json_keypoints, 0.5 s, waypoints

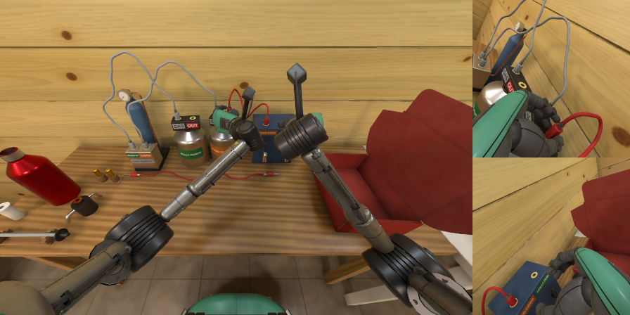R 528 -158 280, 82 22 -54, 26 -97 0, 46, tips 15 16 124, 24 77 125, 6 78 125, -10 40 66, -22 39 60. L 674 27 242, 95 -19 -26, -19 -98 0, 18, tips 17 -31 124, 26 -64 126, 6 -64 125, -10 -43 56, -22 -42 51. Base. Head 0 38. Camera 130 0 524, 72 0 -69, 0 -100 0
{"right": {"points": [430.6, -184.1, 344.3, 519.8, -126.2, 279.8, 536.9, -190.0, 280.0], "thumb": [15.5, 16.4, 124.3], "index": [23.8, 77.0, 125.2], "middle": [6.5, 77.8, 125.0], "ring": [-10.1, 40.4, 65.9], "little": [-21.6, 38.8, 59.8]}, "left": {"points": [560.0, 49.4, 273.5, 669.9, 8.1, 242.4, 677.4, 45.5, 242.4], "thumb": [16.6, -30.6, 124.3], "index": [25.7, -64.0, 125.6], "middle": [5.6, -63.5, 125.0], "ring": [-9.9, -43.2, 55.8], "little": [-21.7, -42.2, 51.1]}, "base": [0.0, 0.0, 0.000], "head": [0.001, 0.664]}

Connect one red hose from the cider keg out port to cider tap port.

{"right": {"points": [430.6, -184.2, 344.2, 519.9, -126.5, 279.7, 536.9, -189.7, 279.9], "thumb": [15.3, 16.5, 124.3], "index": [24.5, 76.7, 125.1], "middle": [6.5, 78.0, 124.9], "ring": [-10.2, 40.4, 65.7], "little": [-21.4, 38.8, 59.9]}, "left": {"points": [568.3, 47.1, 302.1, 672.0, 3.3, 254.9, 680.9, 46.4, 255.0], "thumb": [15.6, -27.6, 124.3], "index": [23.7, -66.7, 125.6], "middle": [5.5, -66.4, 125.0], "ring": [-9.9, -40.4, 62.5], "little": [-21.4, -40.0, 56.8]}, "head": [0.001, 0.663]}
